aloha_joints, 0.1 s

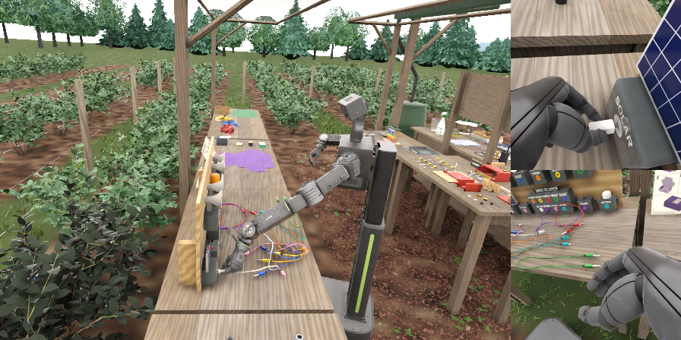R joints 102 118 -111 114 132 -71 -13, 267 -377 1022, -36 66 -66, 93 33 -17, 21, tips 12 23 105, 18 56 105, 3 57 105, -10 57 102, -23 58 92. L joints 72 65 -115 49 66 -33 151, 518 690 849, 69 6 -72, 43 -83 34, 0, tips 10 -32 104, 13 -51 106, 5 -38 53, -9 -36 47, -18 -35 43. Torso joints 761. Base. Camera 109 1770 1739, 24 -90 -35, -96 -28 5
[1.256, 1.128, -1.998, 0.848, 1.160, -0.580, 2.633, 0.00, 0.010, -0.032, 0.104, 0.013, -0.051, 0.106, 0.005, -0.038, 0.053, -0.009, -0.036, 0.047, -0.018, -0.035, 0.043, 1.778, 2.061, -1.933, 1.993, 2.304, -1.248, -0.233, 0.26, 0.012, 0.023, 0.105, 0.018, 0.056, 0.105, 0.003, 0.057, 0.105, -0.010, 0.057, 0.102, -0.023, 0.058, 0.092, 0.761, 0.000, 0.000, 0.000]

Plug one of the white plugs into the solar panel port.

[1.241, 1.062, -1.979, 0.746, 1.236, -0.618, 2.582, 0.00, 0.016, -0.059, 0.091, 0.018, -0.024, 0.092, 0.005, -0.038, 0.053, -0.009, -0.037, 0.047, -0.018, -0.035, 0.043, 1.778, 2.058, -1.934, 1.992, 2.304, -1.246, -0.232, 0.26, 0.012, 0.022, 0.105, 0.018, 0.056, 0.105, 0.003, 0.057, 0.105, -0.010, 0.057, 0.102, -0.023, 0.058, 0.092, 0.761, 0.000, 0.000, 0.000]
